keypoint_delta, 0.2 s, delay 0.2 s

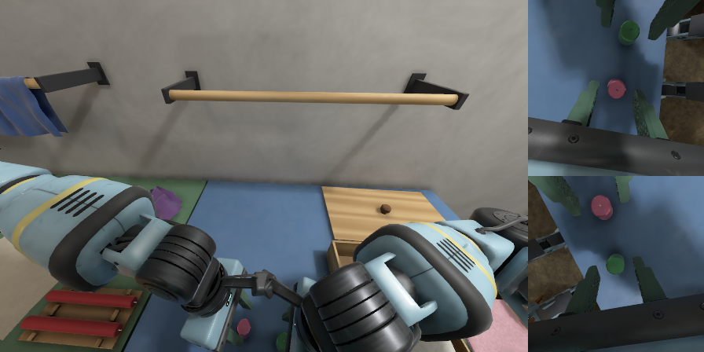R 40 420 73, -25 96 7, 27 0 96, 44. L -43 420 94, 30 95 -7, -26 1 -97, 44. Base. Head 0 38. Camera 483, 0 61 79, 100 0 0

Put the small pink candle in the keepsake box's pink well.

R500505499500500500500500500 L499506501501499498501500498 B500500500 E500500
